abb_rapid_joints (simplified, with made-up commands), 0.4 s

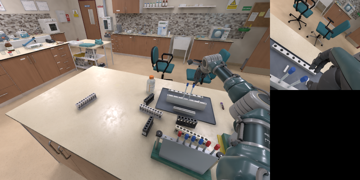R joints 77 76 -64 47 63 -60 24, 510 -756 251, 5 -5 -100, 62 -78 6, 26, tips 15 27 125, 24 68 125, 6 67 125, -10 40 66, -21 39 59. Torso joints 897. Base. Head -29 35. Camera 130 -50 655, 71 -39 -58, -48 -88 0
MoveAbsJ [77.1,76.2,-64.0,47.3,62.9,-59.7,24.4], v10, fine, tool0;
g_MoveTo 25.7;
Set_thumb [14.8,26.5,124.6];
Set_index [23.6,67.5,125.0];
Set_middle [6.2,67.0,125.4];
Set_ring [-9.8,40.1,66.1];
Set_little [-21.2,39.2,59.3];
Set_torso [896.9];
Set_base [0.0,0.0,0.0];
Set_head [-28.6,35.5];

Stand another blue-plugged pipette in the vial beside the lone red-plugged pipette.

MoveAbsJ [76.3,76.3,-64.0,47.8,63.1,-59.1,25.1], v10, fine, tool0;
g_MoveTo 25.5;
Set_thumb [14.7,26.4,124.6];
Set_middle [6.2,66.9,125.4];
Set_ring [-9.9,40.0,66.2];
Set_little [-20.8,39.1,58.9];
Set_base [-0.1,-0.1,0.0];
Set_head [-28.5,35.4];
